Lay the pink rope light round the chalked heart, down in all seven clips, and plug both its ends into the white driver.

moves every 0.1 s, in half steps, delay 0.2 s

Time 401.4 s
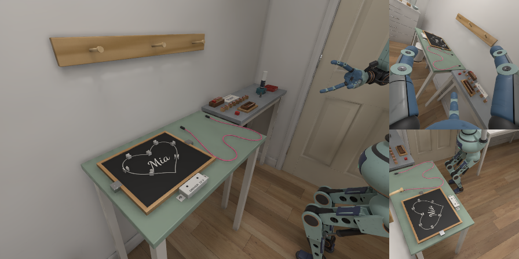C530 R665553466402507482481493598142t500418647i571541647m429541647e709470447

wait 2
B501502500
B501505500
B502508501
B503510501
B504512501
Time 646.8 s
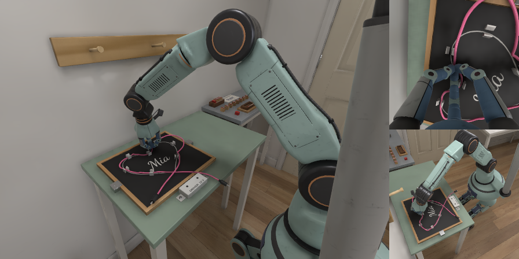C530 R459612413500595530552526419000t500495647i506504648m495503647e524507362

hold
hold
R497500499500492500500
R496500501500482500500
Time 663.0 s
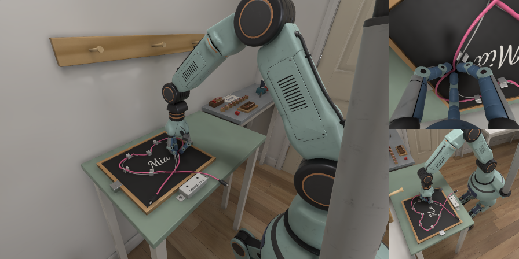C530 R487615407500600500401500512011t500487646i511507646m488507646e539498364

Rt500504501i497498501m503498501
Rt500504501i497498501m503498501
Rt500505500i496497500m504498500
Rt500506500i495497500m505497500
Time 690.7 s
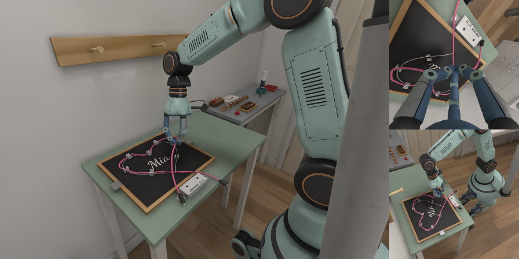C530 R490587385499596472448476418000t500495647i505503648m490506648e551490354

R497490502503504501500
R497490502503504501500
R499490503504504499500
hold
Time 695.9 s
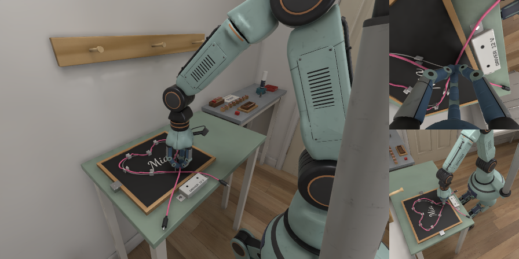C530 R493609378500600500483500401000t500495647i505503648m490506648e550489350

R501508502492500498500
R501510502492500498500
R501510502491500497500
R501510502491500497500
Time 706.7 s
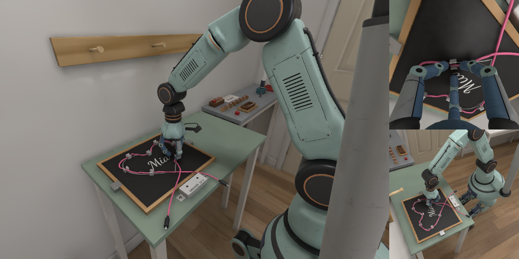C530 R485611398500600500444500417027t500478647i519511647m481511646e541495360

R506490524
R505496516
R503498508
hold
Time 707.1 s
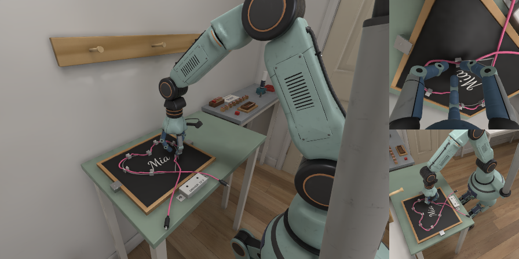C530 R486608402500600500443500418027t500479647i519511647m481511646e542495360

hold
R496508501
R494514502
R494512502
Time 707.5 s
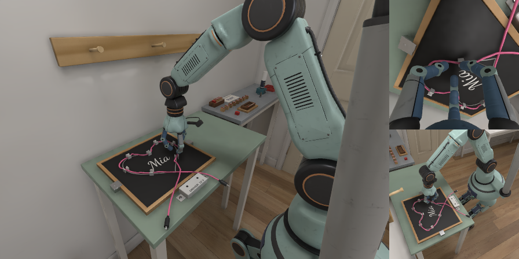C530 R486609402500600500443500418027t500479647i519511647m481511646e541496361

R498510501
R500508500
R500506500
R500504500
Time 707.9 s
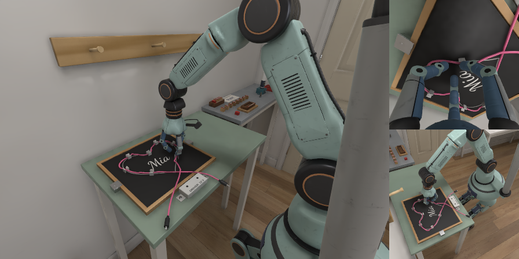C530 R485611403500600500443500418027t500479647i519511647m481511646e540497362

R500506500i499500500
hold
R500506500
hold
Ri500501501
hold
Ri500501502
hold
R499498503
R498492501500504500500
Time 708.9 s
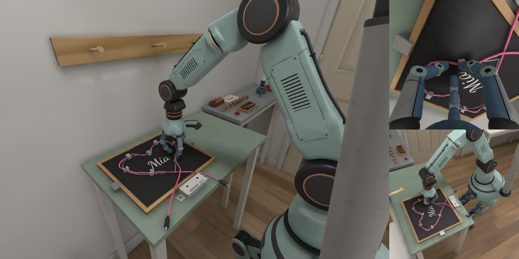C530 R486611402500600500443500418026t500479647i518510646m481511646e540497362

R498490494500518500500
R497492485502530499500
R498500482502526499500i500500499
R499506484500514500500
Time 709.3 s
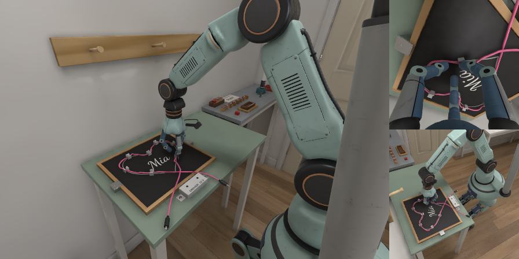C530 R485610401500600500434500425026t500479647i518511648m481511646e540496361

R501508490
R501508497500498500500
R500508500500490500500
R499508498500484500500
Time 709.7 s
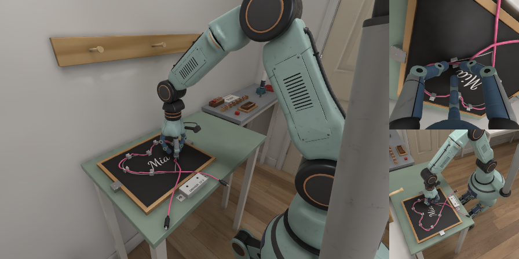C530 R485611399500600500430500429026t500479647i518511647m481511646e540496360

R501506497498480501500
R501506497498480501500
R502506499500480500500
R501506497500482500500
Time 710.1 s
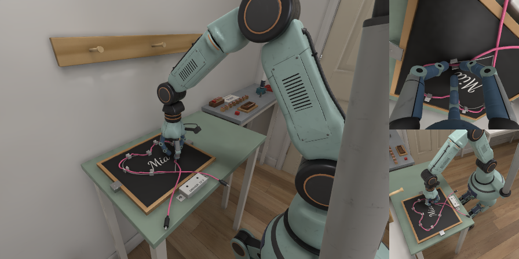C530 R485613399500600500440500420026t500479647i518511646m481511646e540496361

R499504498500486500500i501499500
R500504500500492500500
R500504500500496500500
hold
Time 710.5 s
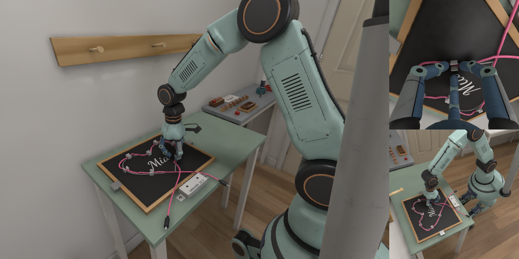C530 R485614398500600500449500414026t500479647i518510646m481511646e539497361

R500502500
hold
Rt500499500
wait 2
R500494500
R500486500
R499476498
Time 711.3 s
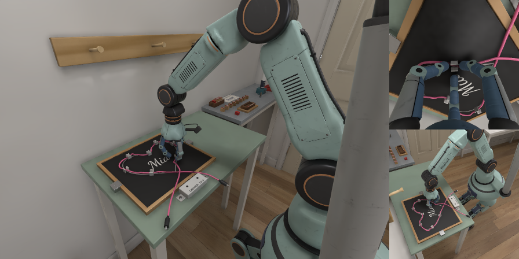C530 R485614398500600500449500414026t500479646i518510646m481511646e539497361

R498470494
R497464485
R498460475
R496460464
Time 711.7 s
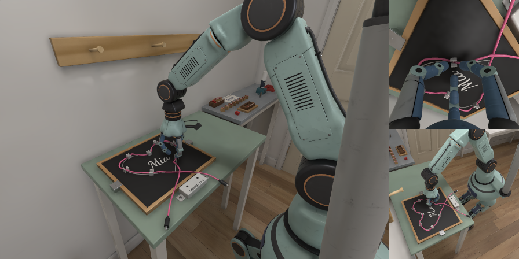C530 R485607397500600500449500414027t500479646i518510646m481511646e542494358

R494466461
R495480474
hold
hold
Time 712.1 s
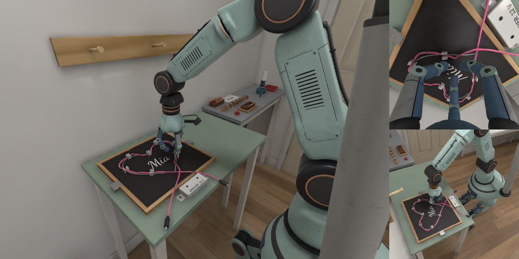C530 R484600390500600500449500414027t500479646i519510646m481511646e546491354

hold
R500506457501474502500t500499500i501501500m499500500
R503510412504450502500
R504510392505440504500
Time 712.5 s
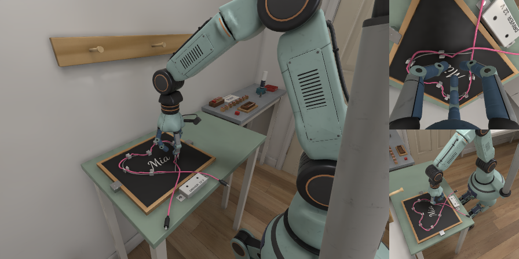C530 R484601386500600500456500410027t500479646i519510646m481511646e547490353

R504512397503438505500
R504512400503436505500
R501512399503436505500
R503512398502436506500
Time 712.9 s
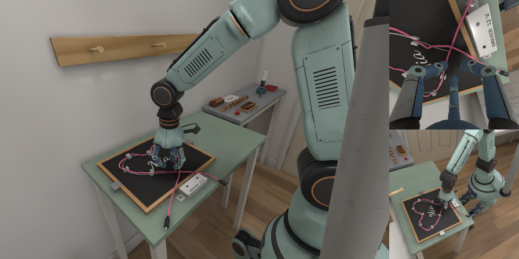C530 R485603366496600503495503400028t500478646i519511647m481511646e552487346

R504516400499440506500
R503528402497450499500
R501536413496462493500
R501526447496480493500
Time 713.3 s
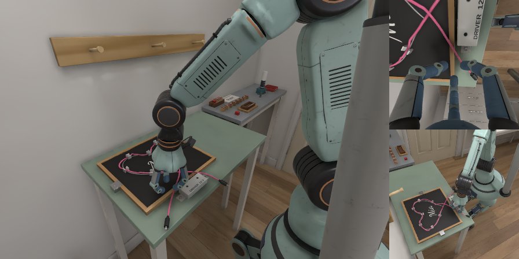C530 R485608342492600502543506410028t500478646i519511647m481511646e552486343

hold
R502500499
hold
R498504501i499500500
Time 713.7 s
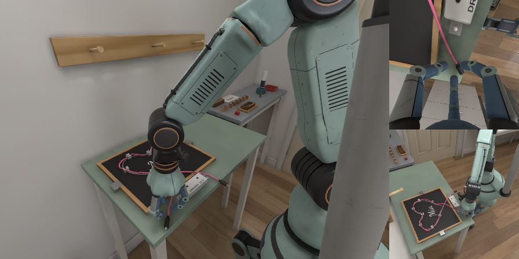C530 R486611335495600500551503414028t500478646i519511647m481511646e549487342

R501514502499504496500t500504499i495497498m505498498
R504522502500508488500t500501500i499500500m500501500
R501524502501508490500t500505498i494497497m505497498
R500522500501504497500t500499500i502501501m499501501
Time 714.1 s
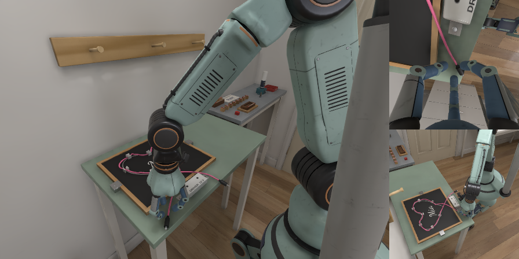C530 R486613335497600500550501413025t500479646i517510646m482510645e545489342

R503518501t500498501
R501514502
hold
Rm499500501
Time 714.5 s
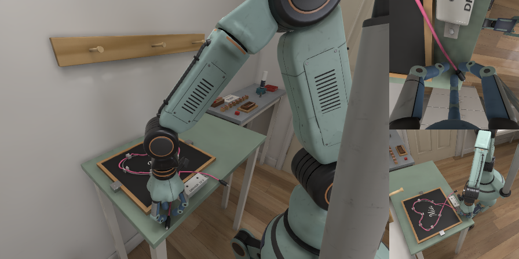C530 R486618335500600500547500412026t500479647i518510646m482511646e542490342

R500500500
hold
hold
R500502500
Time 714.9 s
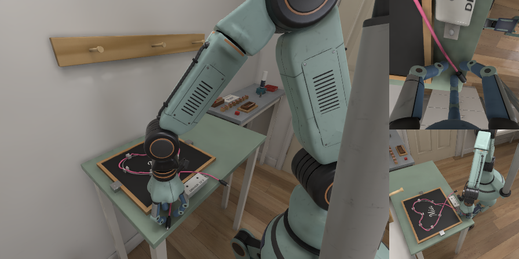C530 R486618335500600500547500412027t500478647i518511646m481511647e542490342

R500506500
R500508500
R500500500
hold
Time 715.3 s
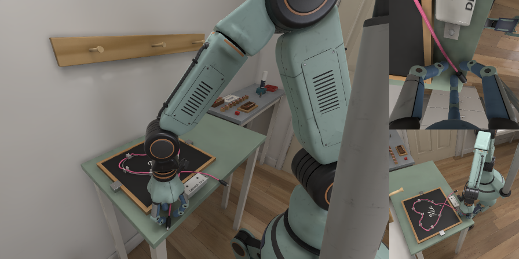C530 R486618335500600500547500412027t500478647i518511646m481511647e541490342

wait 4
Rt500506500i496498500m505497500
R500502500
Rt500506500i496498500m505497500
Rt500506500i496497500m505497500
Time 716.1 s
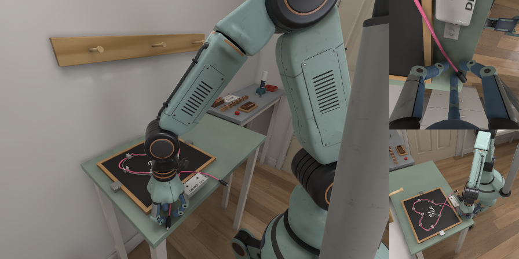C530 R486618335500600500547500412021t500482647i516509647m484509647e541490342

Rt500506500i496497500m505497500
Rt500506500i496497500m505497500
Rt500506500i495497500m505497500
Rt500506500i495497500m505497500
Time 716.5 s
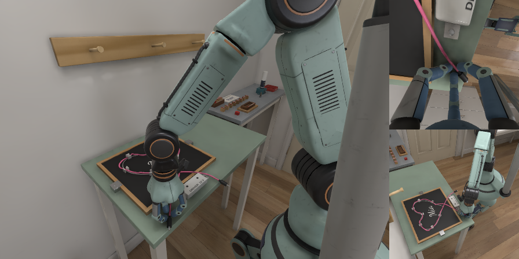C530 R486618335500600500547500412010t500489647i513507647m489506647e542490342

Rt500507499i494496499m506497499
Rt500508499i493495499m506497499
Rt500504498i497497498m507497499
Rm507497499
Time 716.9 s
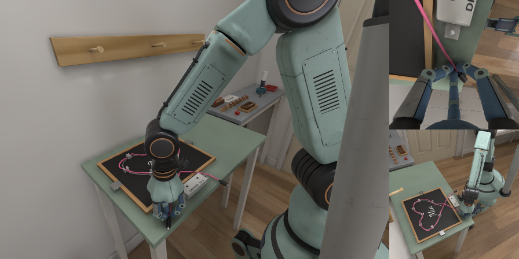C530 R486618335500600500547501412004t500491649i510507649m492503648e542490342

Rt500509496i492494495m507497496
Rt500516492i482488489m515493489
Rt500522488i473484482m523489482
Rt500524485i471482479m526487479
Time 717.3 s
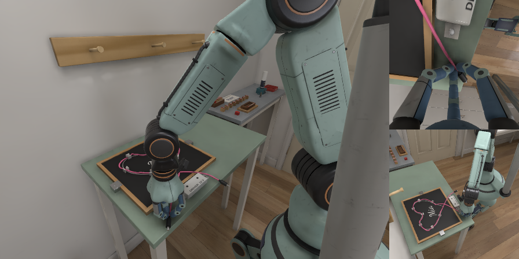C530 R486618335500600500547500412001t500493648i511507648m494502648e542490342

hold
hold
R500478500
R499454503502500499500t500530478i465478467m535482467
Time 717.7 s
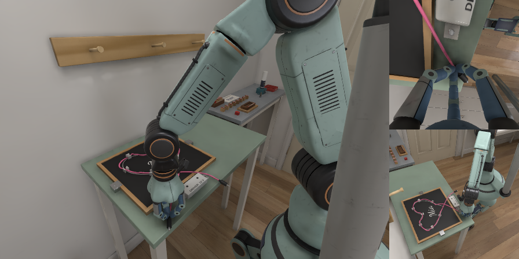C530 R486618335500600500547500412000t500494648i509507648m494502647e542490342

R505442511509502496500t500527481i468479472m532483472
R510444522519504492500t500522487i474483481m525487481
R516456535534506490500t500520488i476484482m524488482
R521470546548506490500t500523485i472482478m527486478
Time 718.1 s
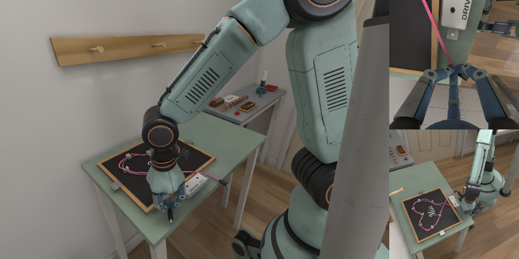C530 R487607338503600507546505411000t500494648i508507648m494502648e549487341

R522478548555504493500t500526482i469480473m531484473
R522480545560502497500t500529479i466478469m534482468
R522482541563498502500t500532476i463476464m536480463
R521486536561492506500t500534473i461475459m539479458
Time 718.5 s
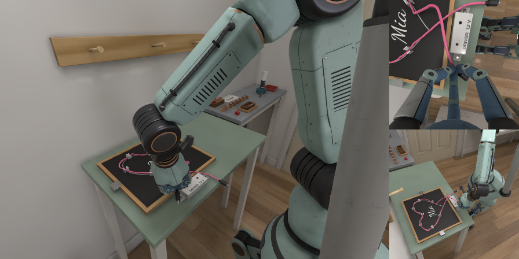C530 R492601349509589544543536418000t500494647i508507648m494502647e548487339

R520490535559488510500m539479459
R521494532556486509500
R515510531540490500500
R511524531525498491500
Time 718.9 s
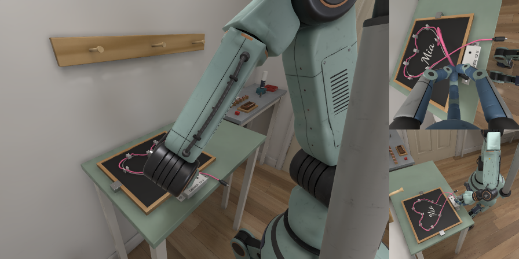C530 R497598358500563578545570444000t500495647i508507648m494503647e541490334

R506520520511502491500t500530479i465478468m534481467
Rt500524484i471481476m529484476
Rt500518489i478485484m522488484
hold
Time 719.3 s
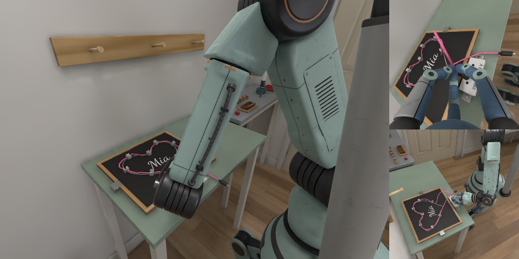C530 R498601362502553585549573453000t500494647i508507648m494502648e534494331

Rt500520488i477484483m523488483
Rt500519489i477485484m522488484
Ri478485484m522489484
hold
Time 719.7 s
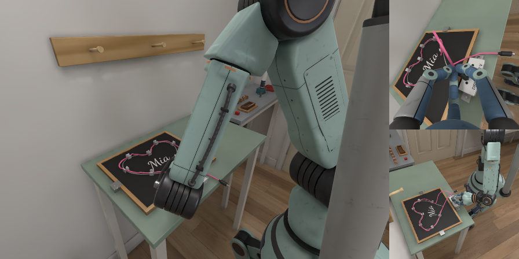C530 R498601362502553585549573453000t500494648i508507648m494502648e534494331

hold
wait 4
R497502495510500505500
R493504490520500513500
R494506487526500514500
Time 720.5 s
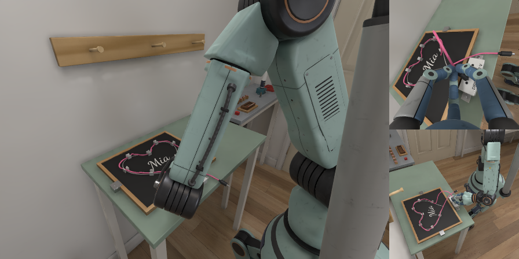C530 R498601362501551586548575455000t500494648i508507648m494502648e533494331

R495504489522500512500
R496504493514500507500
R499502498
hold
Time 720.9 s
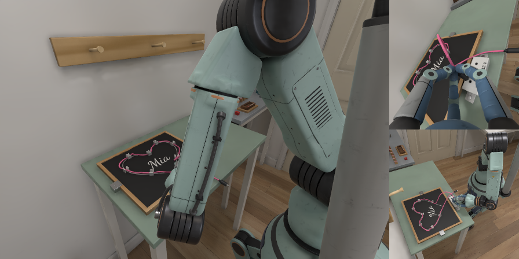C530 R497601360498537593541585467000t500494648i508507648m494502648e524500325

hold
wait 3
R502502499
R505506497
hold
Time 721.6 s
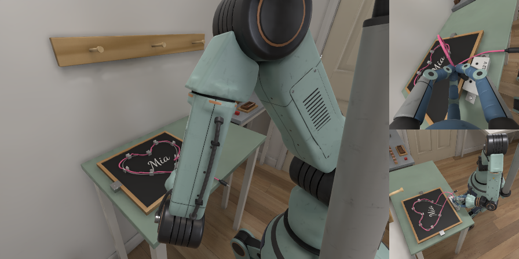C530 R497602360498537593541585467000t500494648i508507648m494502648e524500324

R502504499
R500506500
R500508500
R500508500
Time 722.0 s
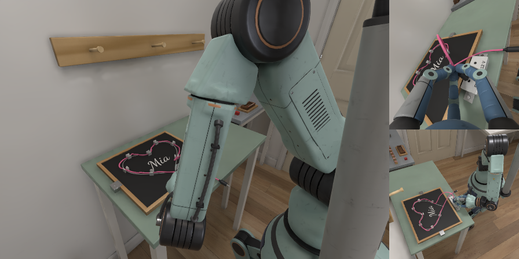C530 R497603359498537593541585467000t500494648i508507648m494502648e523501324

R500508500
R500508500
R500500500t500520488i476484482m524488482
Rt500524485i472482478m528486478
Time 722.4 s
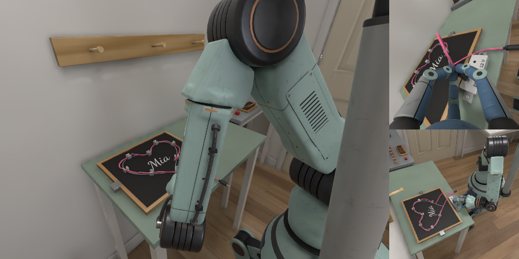C530 R497604359498536593541585468000t500494648i508507648m494502648e522502323

hold
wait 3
Rt500523486i473482479m527486479
R501502497t500518489i478485484m522489484
R504504495
